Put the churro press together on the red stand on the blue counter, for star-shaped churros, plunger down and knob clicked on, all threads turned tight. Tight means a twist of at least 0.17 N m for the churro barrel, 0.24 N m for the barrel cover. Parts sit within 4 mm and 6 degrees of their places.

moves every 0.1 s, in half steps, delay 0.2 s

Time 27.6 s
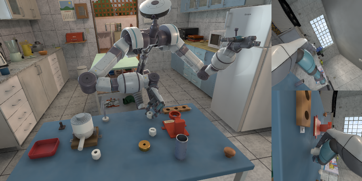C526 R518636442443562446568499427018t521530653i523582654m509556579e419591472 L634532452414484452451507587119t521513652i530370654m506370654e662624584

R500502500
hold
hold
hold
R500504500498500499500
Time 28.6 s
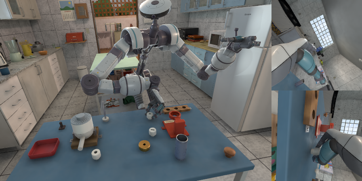C526 R518638442440553441569498428018t521530653i523582654m509556579e421594472 L634532452414484452451507587119t521513652i530370654m506370654e662624584

Rt505528492
R500504500
hold
hold
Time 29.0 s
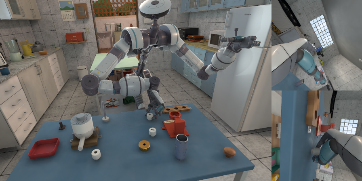C526 R518640443440553440569496428018t520530653i523582654m509556579e421595472 L634532452414484452451507587119t521513652i530370654m506370654e662624584

Rt502514497i502486497
Rt499500500i500499500
Rt500499500i500501500
hold
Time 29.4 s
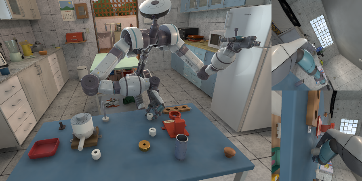C526 R518640443440553440569496428019t520530653i523583655m509556579e421595472 L634532452414484452451507587119t521513652i530370654m506370654e662624584

Rt501500500i500500499
Rt501499500i500501500
Rt501495500i499505500m500500501
Rt502491500i499510500m500499506
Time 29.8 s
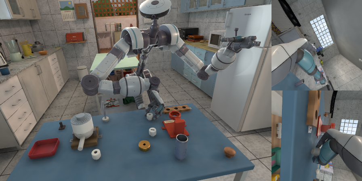C526 R518640443440553440569496428022t520528653i523585654m509556579e421595472 L634532452414484452451507587119t521513652i530370654m506370654e662624584

Ri499511500m500498509
Rt500496500i499507500m500498509
Rt500499500m500500507
Rm500501505
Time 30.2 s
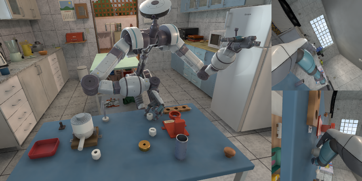C526 R518640443440553440569496428033t521521653i522593654m509554584e421595473 L634532452414484452451507587119t521513652i530370654m506370654e662624584

R500498500503500497500
R500496500508500492500
R498492499519500485500m499500501
R493488498529502476500
